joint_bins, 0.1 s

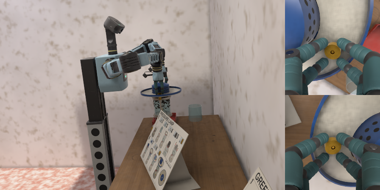R joints 112 64 -102 136 -75 78 160, 340 -153 1090, 1 18 -98, -1 98 18, 10, tips 19 -13 131, 19 13 132, -19 13 132, -19 -14 132. L joints 116 37 -107 123 -70 69 -163, 359 47 1090, -2 -18 -98, -44 88 -15, 12, tips 19 14 131, 19 -14 131, -19 -14 131, -19 15 131. Torso joints 774. Base. Camera 342 -1699 1414, -7 97 -21, 99 5 -9

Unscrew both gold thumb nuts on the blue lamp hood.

128 128 128 128 128 128 128 0 128 130 128 128 126 128 128 126 128 128 130 128 128 129 128 129 127 128 128 8 128 126 128 128 129 128 128 129 128 128 127 128 128 128 128 128
